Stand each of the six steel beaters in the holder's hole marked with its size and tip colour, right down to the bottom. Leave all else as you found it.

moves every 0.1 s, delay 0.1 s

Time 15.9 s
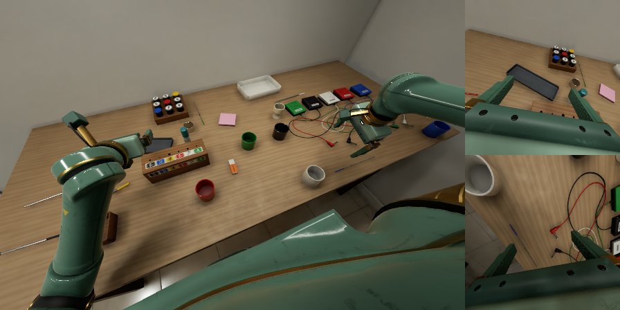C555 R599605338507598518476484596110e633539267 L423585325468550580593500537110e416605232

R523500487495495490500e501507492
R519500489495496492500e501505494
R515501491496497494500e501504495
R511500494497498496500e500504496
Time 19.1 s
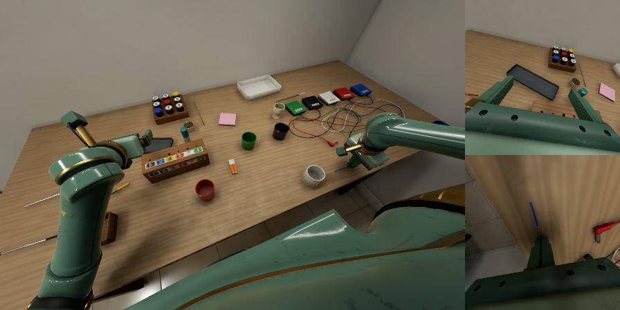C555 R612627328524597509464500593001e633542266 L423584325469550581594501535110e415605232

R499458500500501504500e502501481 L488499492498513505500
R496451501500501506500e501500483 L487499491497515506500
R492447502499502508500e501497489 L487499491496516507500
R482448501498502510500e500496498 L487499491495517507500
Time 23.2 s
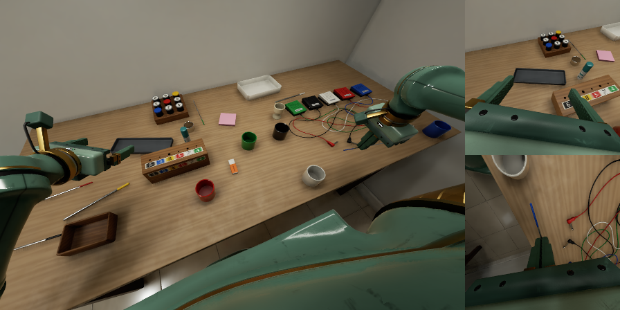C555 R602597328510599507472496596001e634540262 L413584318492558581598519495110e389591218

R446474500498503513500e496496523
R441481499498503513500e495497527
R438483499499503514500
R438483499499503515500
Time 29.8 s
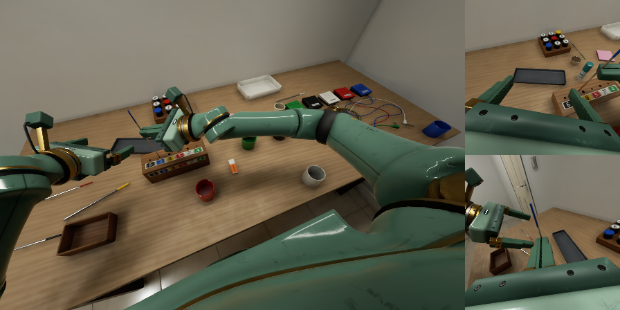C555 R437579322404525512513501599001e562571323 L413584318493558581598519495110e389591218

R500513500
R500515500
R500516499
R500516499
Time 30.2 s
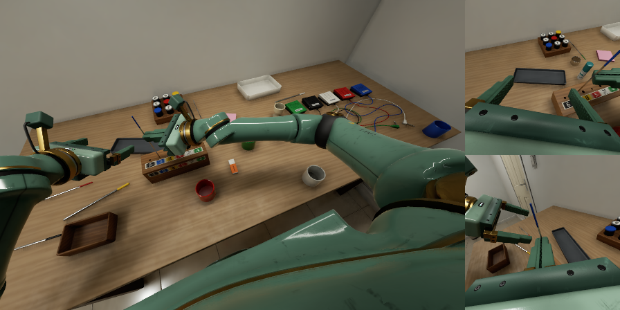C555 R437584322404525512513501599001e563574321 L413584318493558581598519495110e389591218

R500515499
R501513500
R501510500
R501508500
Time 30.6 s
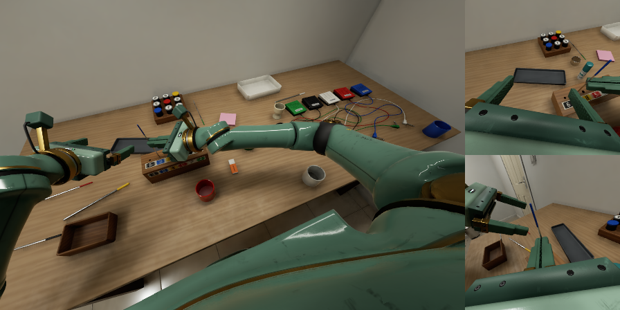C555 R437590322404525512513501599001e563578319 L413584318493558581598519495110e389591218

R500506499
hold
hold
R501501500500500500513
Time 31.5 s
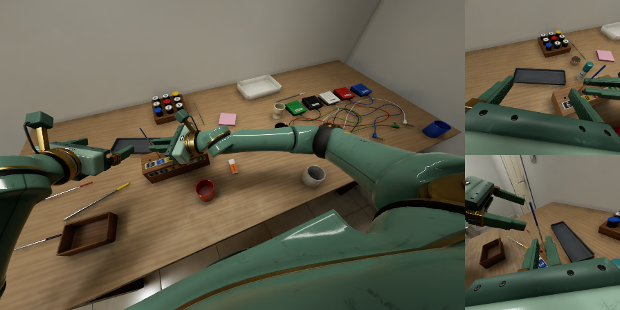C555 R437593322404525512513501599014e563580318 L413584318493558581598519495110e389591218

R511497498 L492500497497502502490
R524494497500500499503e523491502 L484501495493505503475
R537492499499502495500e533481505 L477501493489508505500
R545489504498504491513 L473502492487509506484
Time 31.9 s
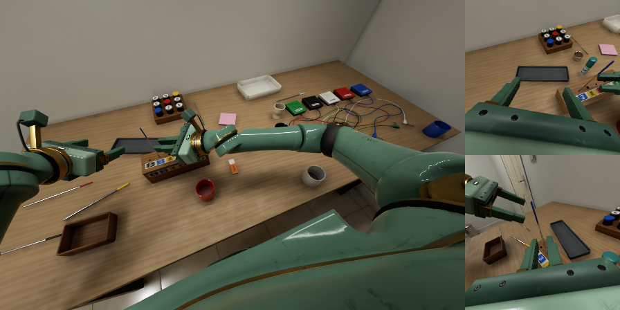C555 R444592322404526513513500599017e568579318 L409584317495563578597522489085e386588217

R548487510496506488500 L471502491486510507500
R549485515496507485512 L470502491485510507485
R548484520496507484500 L470501490485510507500
R547482524496507484500 L470501490485510507488
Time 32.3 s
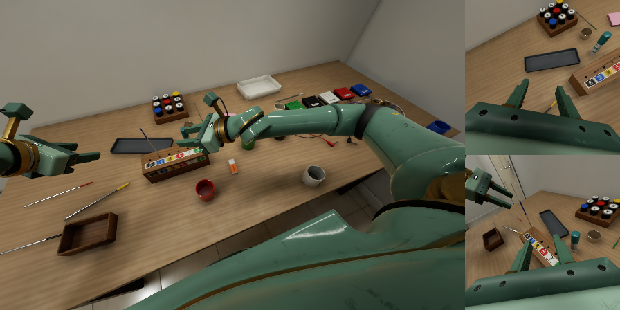C555 R464587327412543519522502597042e583565321 L396585313498577564592527471054e378577216

R546481525495507484500 L470502490484511507500
R546482525495507483500 L469502490484511507500
R542483523496506485500 L469502490485510507500
R535485519497505488500 L469504490485510507500e497489511
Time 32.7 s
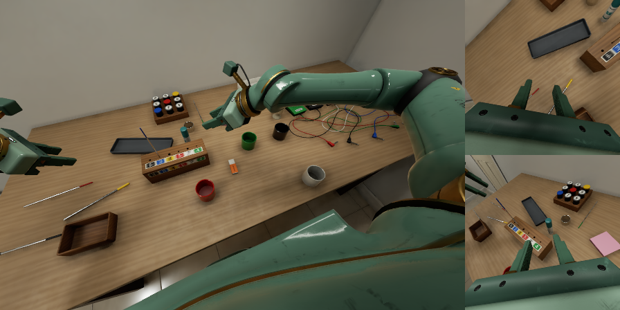C555 R484579339428565525533501594042e597544320 L382587309498590544582527449042e373566219

R525488514498503492500 L470507490485510507500e499492512
R516492509499502496500 L471510490485510507500e500493513
R508496505 L473514491485510508500
R503498501 L475518491485511508500
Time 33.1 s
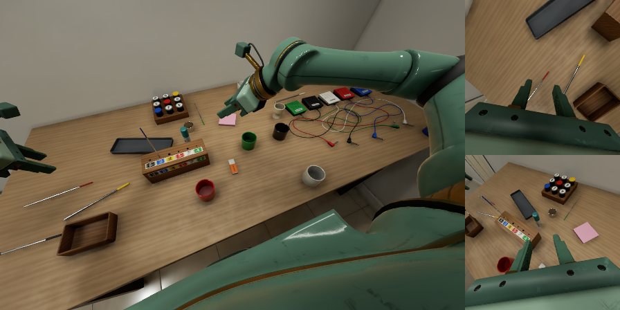C555 R492576343434570526537500593042e600540318 L371590305495596526572522434042e373564223

L477521492485511508500
L480523492485510507500
L484526493485510508500
L487527494485510508500
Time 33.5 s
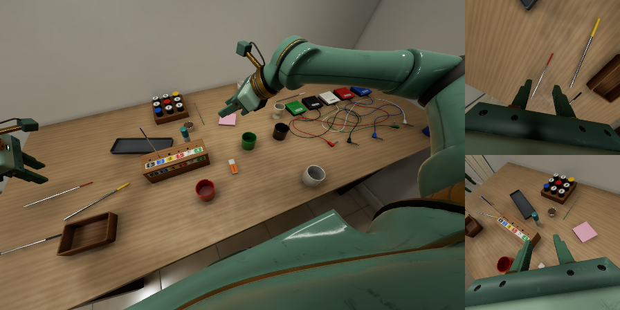C555 R492576343434570526537500593042e601539317 L362599302487599506558512420042e374564228

L489526494486509507500
L491523495489508506500
L494519497493505504500
L495515498496503503500
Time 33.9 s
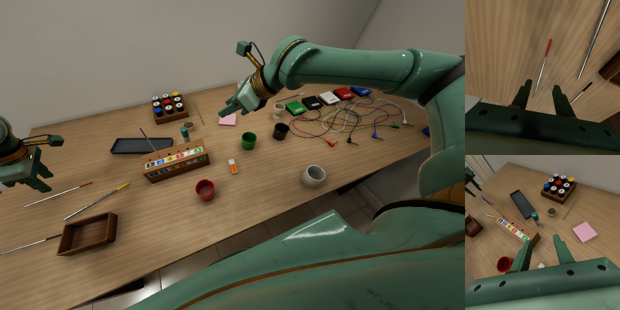C555 R492576343434570526537500593042e601539317 L358611300478597489547501412042e378568234

L498509499
L499505499
hold
hold
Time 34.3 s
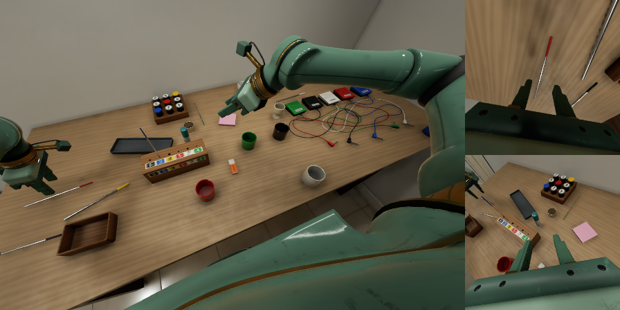C555 R492576343434570526537500593042e601539318 L357613300476596488546500411042e378569235

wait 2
L502510503500501500490
L503520506
L503524506500501500500
L502522503
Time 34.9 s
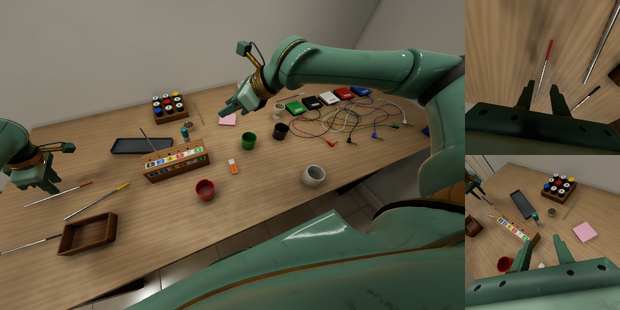C555 R492576343434570526537500593042e600539318 L357618301477596488545500411032e380571236

L501517500500501500500
L500512500
L500507500
L500505500
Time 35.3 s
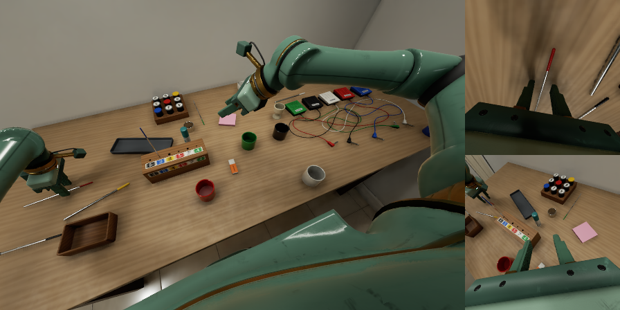C555 R492576343434570526537500593042e601539318 L358625302477596488544499410032e382574237

L500504499
L500504499
hold
L500504499500500499500
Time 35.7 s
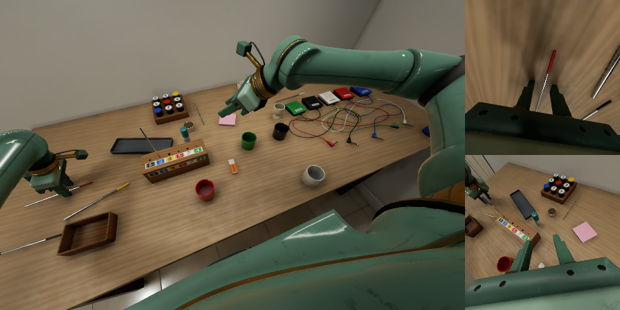C555 R492576343434570526537500593042e600539318 L357627302476596489544500410032e382574237

hold
hold
L500502499
L501501499499500500468
hold
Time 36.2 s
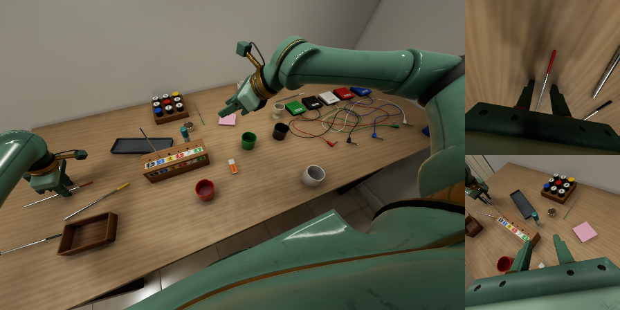C555 R492576343434570526537500593042e600539318 L358626302477597489544500410032e382574236

hold
hold
L500499499
R500500500 L500489499500500499500
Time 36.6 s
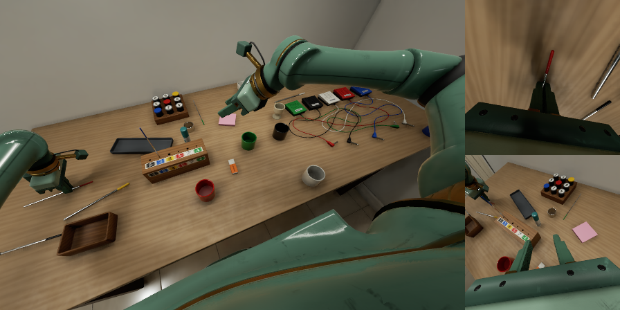C555 R492576343434570526537500593042e600539318 L358626302476596489544500410004e382574237

L500476500502500498500
L501460501504499496500
L502451501506497492500
L502445502508496489500
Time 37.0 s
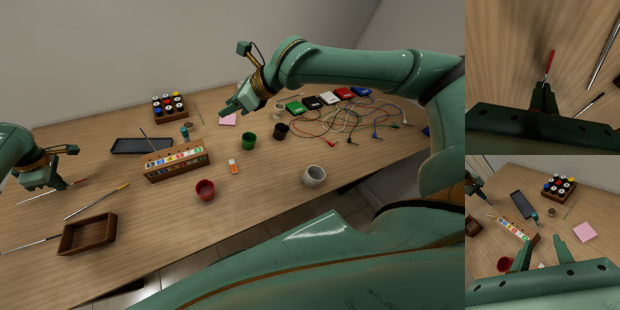C555 R492576343434570526537500593042e601539318 L358618302479597491544501410004e380571235

L503442503509496488500
L503440503510496487500e489475496
L504441502510496486500
L509441499511496486500
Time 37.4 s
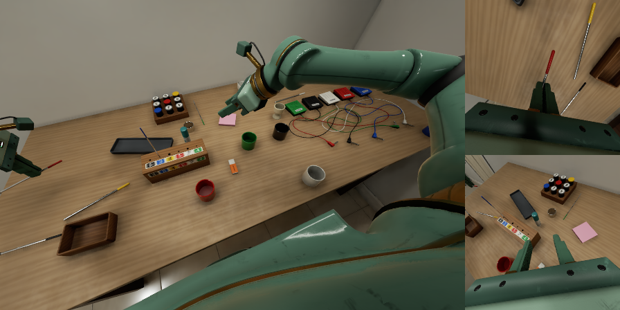C555 R492576343434570526537500593042e601539318 L359595303495600503549505413004e374561233

L517444494511496487500
L529455485510496487500
L541468477510496486500
L548482472510497485500
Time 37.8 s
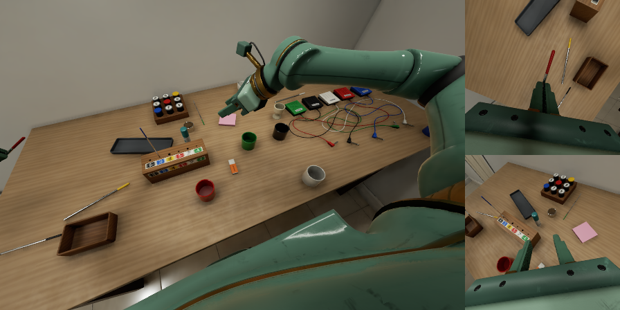C555 R492576343434570526537500593042e601539317 L366573301512597519555509417004e370551226

L552491470510497485500e495504450
L553496470510497486500e499504450
L553498471510496486500e501495446
L556497477510496486500
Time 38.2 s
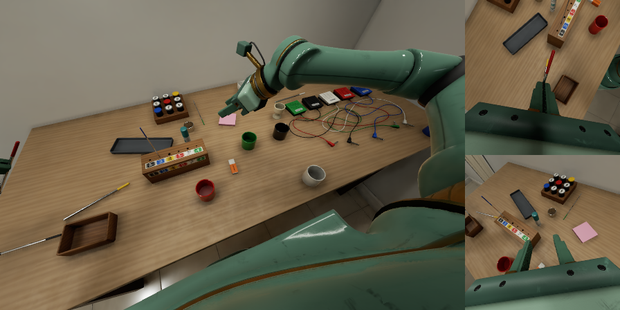C555 R492576343434570526536500593042e601539317 L386568289528590534561511422004e368552206

L558497486510497486500
L559496499511497486500
L559496511511497486500
L557496523511497486500
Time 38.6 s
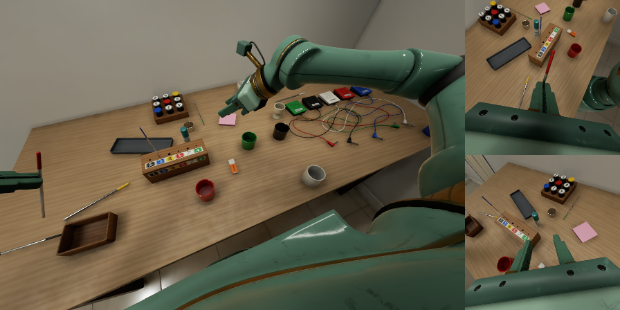C555 R492575343434570526537500593042e601539318 L410567283541577548567510427004e369546190

L554496530511496486500
L553496533511496486500e513551544
L553495533512496486500e520552546
L553495534512496486500e527551546
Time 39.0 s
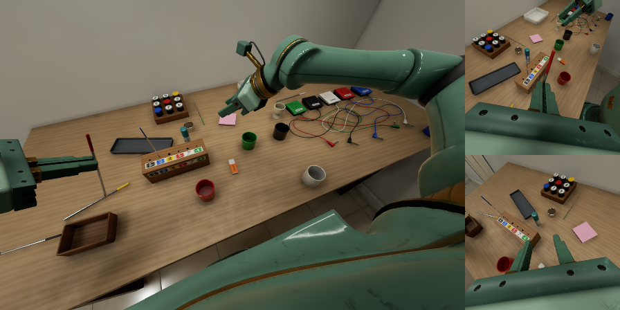C555 R492575343434570526537500593042e601539317 L432566294552560561572507431004e371564204

L550495536511496487500e533549545
L542496542511496487500
L532499547511495487500
L511503549509496489500
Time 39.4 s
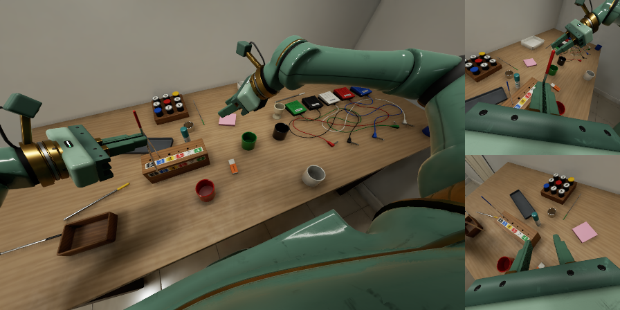C555 R492576343434570526537500593042e600539318 L452565310558540571577503436004e384584223

L494508546507497492500
L489515532
L493519516
L498516506
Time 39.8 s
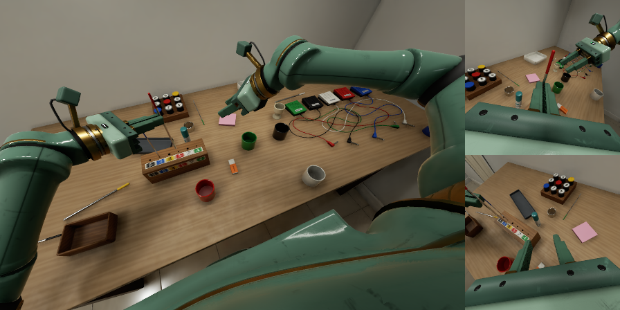C555 R492576343434570526537500593042e601539317 L452568327559526576579500439004e394592229

L500511502e507507496
L500506500
hold
L500500499
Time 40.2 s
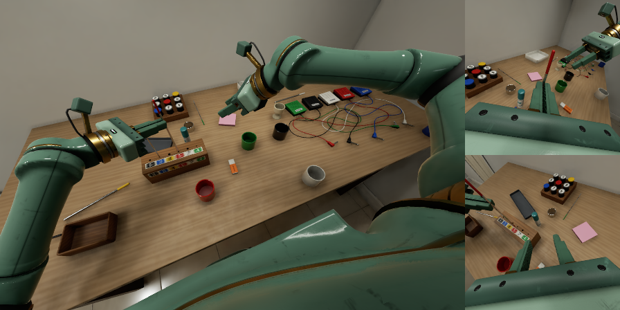C555 R492576343434570526537500593042e601539318 L452573329559526577579500439004e396595228

hold
L500500500
hold
L500500500
L500501502
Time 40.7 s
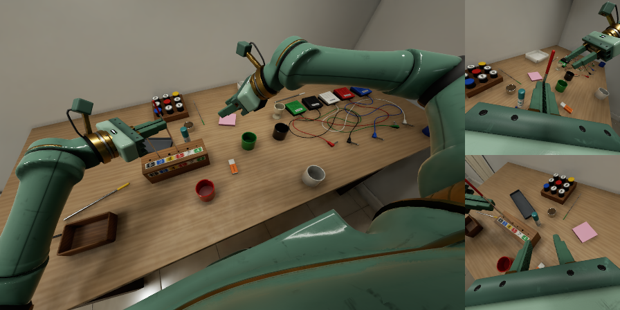C555 R492576343434570526537500593042e601539318 L452574329559526577579500439004e396595228

L499502504
L499503504
L500504501
L500504499
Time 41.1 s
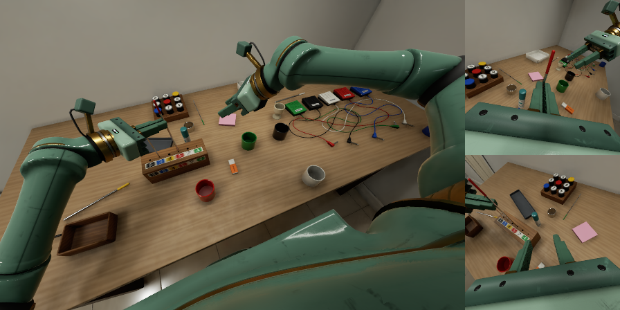C555 R492576343434570526537500593042e601539317 L451575331559526577579500439004e397595228

L500503499
L500503500
L500502500
L500502499
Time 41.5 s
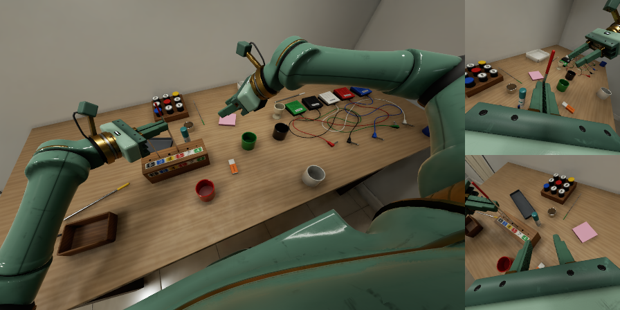C555 R492576343434570526537500593042e601539318 L451576331559526577579500439004e397595228

L500502499
hold
L501501500
hold
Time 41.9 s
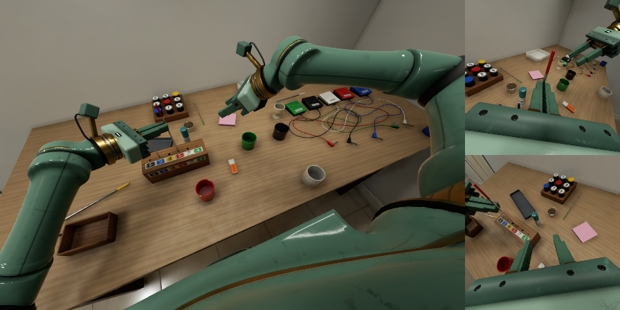C555 R492576343434570526537500593042e601539318 L451577331559526577579500439004e397596227

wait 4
L500498499
hold
hold
hold
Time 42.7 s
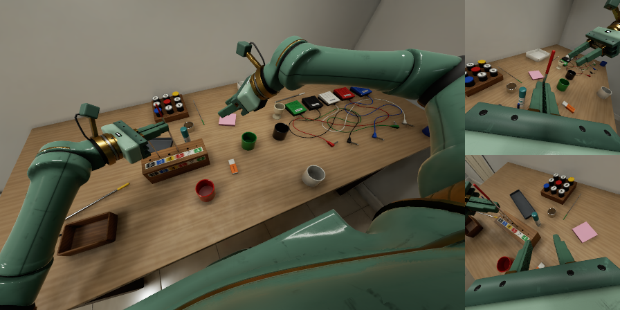C555 R492576343434570526537500593042e601539318 L451577330559526577579500439004e397596227

L500502499
L500506499501500500500
L500510499
L501512499
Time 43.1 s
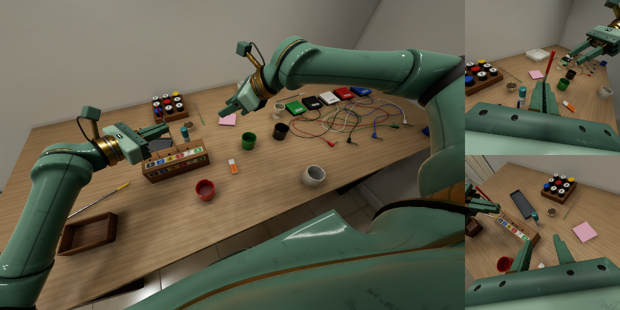C555 R492576343434570526537500593042e601539318 L451579330559526577579501439004e398596226

L501514500
L500516500
L500517499
L500515499
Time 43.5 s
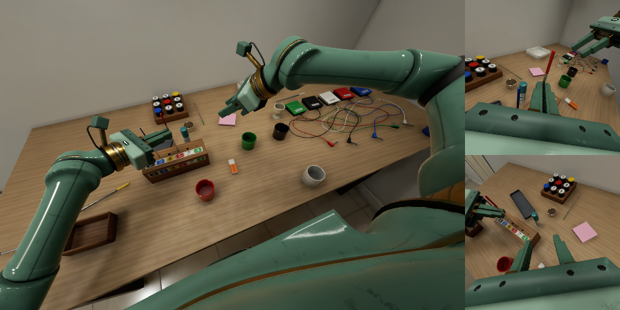C555 R492576343434570526537500593042e601539317 L451585330559525577579501439004e399598224

L500513499
L500510499
L500508499
L500506500
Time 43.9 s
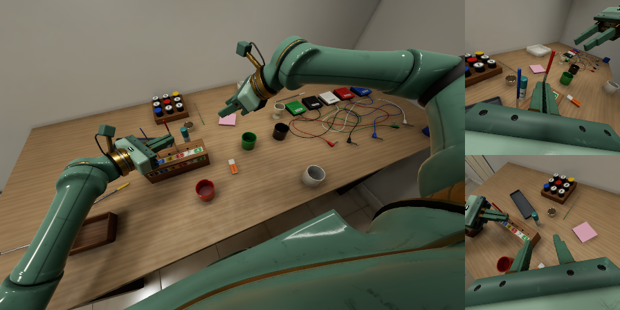C555 R492576343434570526537500593042e601539317 L451590330558525577580501439004e400599222

hold
hold
L500501499499500501511
hold
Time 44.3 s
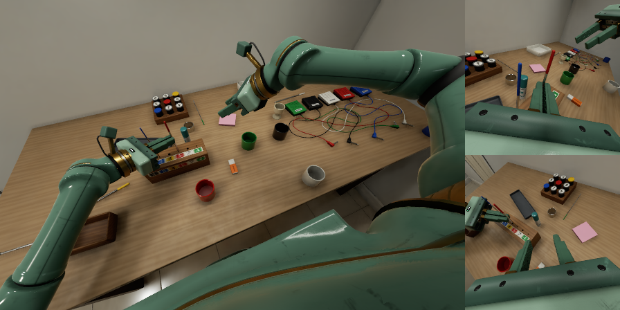C555 R492576343434570526537500593042e600539318 L451591331558525577580501439004e400600221

L500500500500500500500
hold
hold
L500499499
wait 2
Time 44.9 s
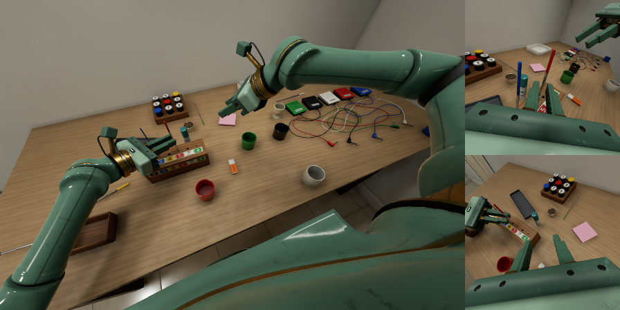C555 R492576343434570526537500593042e601539318 L451592330558526577580501439015e400600221

hold
L493497490e495499491
L483494480499500500503e487495480
L470491472495497502500
L461489470491494504510
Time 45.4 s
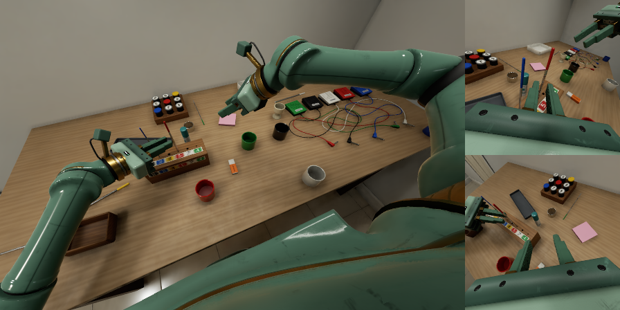C555 R492576343434570526537500593042e600539317 L448590326558526577580501440018e398599217

L453487472487491506500
L447486477485490506510
L444484482484490506500e466457486
L444483485484490507505e470456490
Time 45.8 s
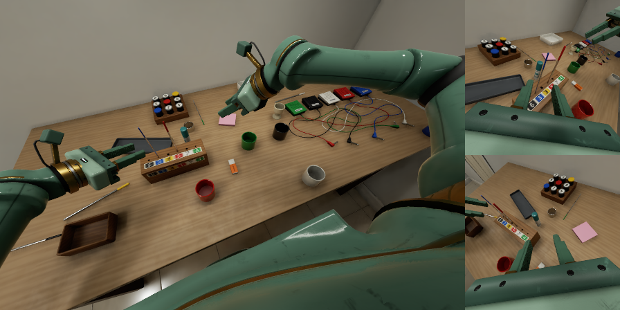C555 R492576343434570526537500593042e601539318 L427585314545545577587496451037e380582206

L443482486484490507500e473454492
L442482486484489507500e477455493
L441482485484489507500e482459495
L442482485484489507500
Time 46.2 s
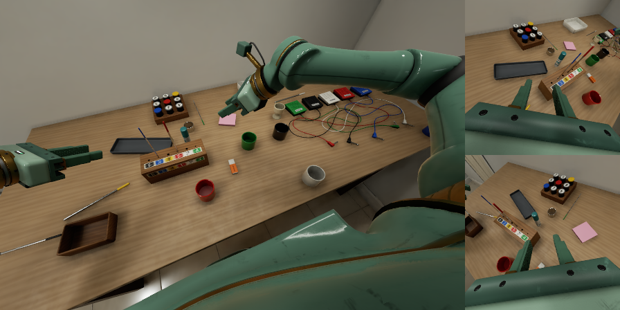C555 R492576343434570526537500593042e601539318 L407579309531563571593495463042e373568203

L443481485484489506500
L444481485485490506500
L449483486486491506500
L456485488488492505500
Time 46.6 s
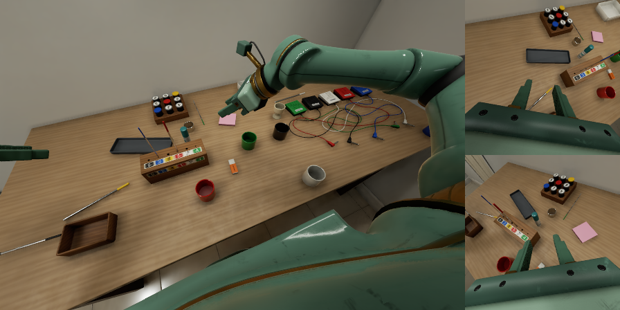C555 R492575343434570526537500593042e601539317 L383571302516580559598497479042e368554203

L469489491493495504500
L480493494496498502500
L491497497498499501500
hold
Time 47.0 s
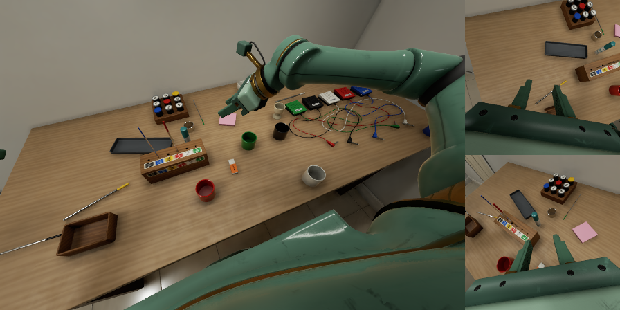C555 R492575343434570526537500593042e601539317 L370567298508586550599499486042e367550205

hold
hold
hold
B501495500
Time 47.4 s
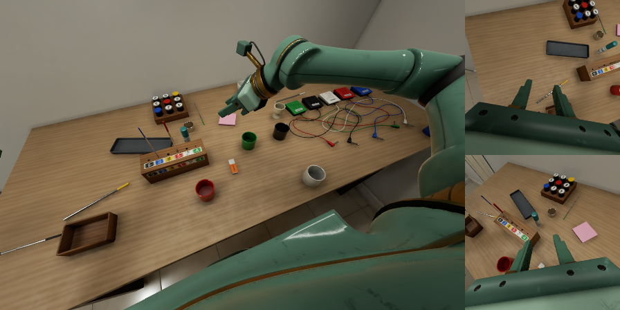C555 R492575343434570526537500593042e601539317 L369566298507587549599500487042e367550206

B503487500
B506478500
B509469500
B511461500
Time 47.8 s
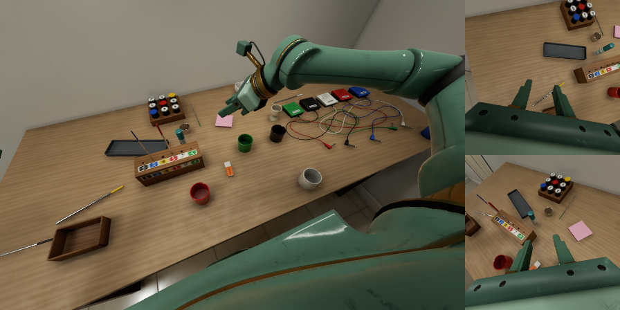C555 R492575343434570526537500593042e599539317 L369566298507587549599500486042e366550205

B512453500
B514445500
B516439500
B518436500
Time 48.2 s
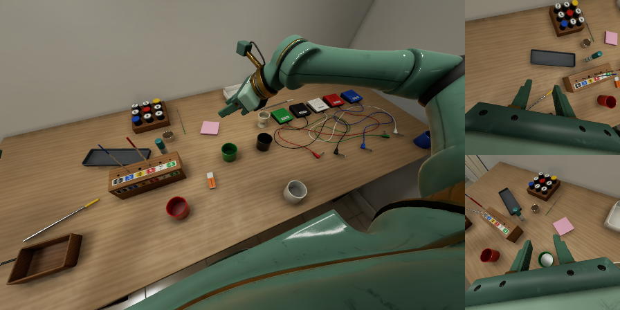C555 R492575343434570526537500593042e598539316 L369566298507587549599500486042e365550204

B518433500
B518431500
B519430500
B519431500
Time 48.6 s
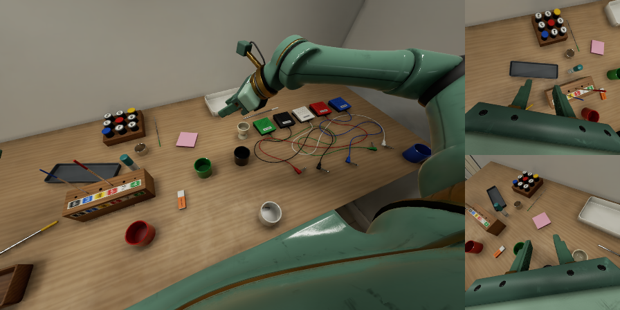C555 R492575343434570526537500593042e598539315 L369566298507587549599500487042e364550203

B518432500
B516437500
B515442500
B514449500
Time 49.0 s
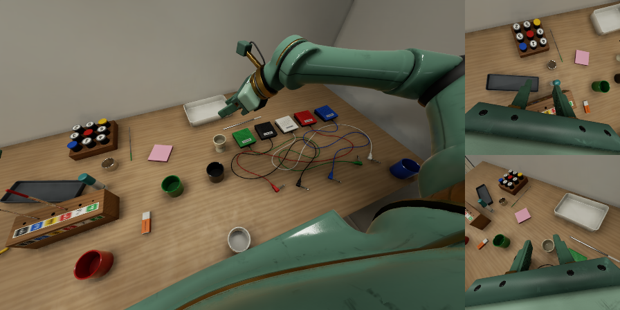C555 R492575343434570526537500593042e598539315 L369566298507587549599500487042e364550204

B513455500
B510463500
B507471500
B505480500
